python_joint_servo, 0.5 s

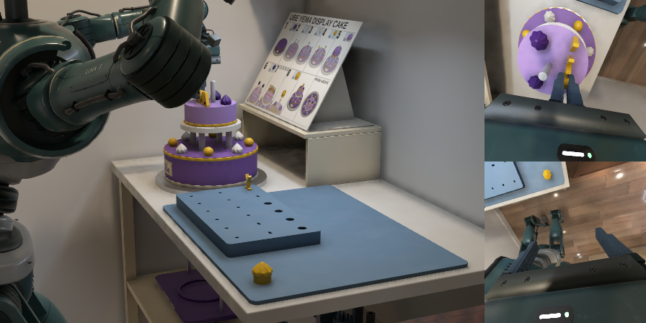R joints 128 69 -75 131 -43 115 -105, 231 -260 375, 0 0 -100, 0 -100 0, 110. L joints 100 64 -90 70 97 -99 -81, 498 464 228, 0 -10 -100, -100 -2 0, 7. Torso joints 405. Base. Camera -88 -1372 557, 35 90 -26, 93 -36 -1
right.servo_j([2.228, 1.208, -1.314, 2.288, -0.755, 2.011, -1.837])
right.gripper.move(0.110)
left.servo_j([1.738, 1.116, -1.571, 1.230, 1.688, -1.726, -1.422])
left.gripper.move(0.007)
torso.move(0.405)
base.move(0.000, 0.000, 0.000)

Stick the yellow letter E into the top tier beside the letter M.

left.gripper.move(0.017)
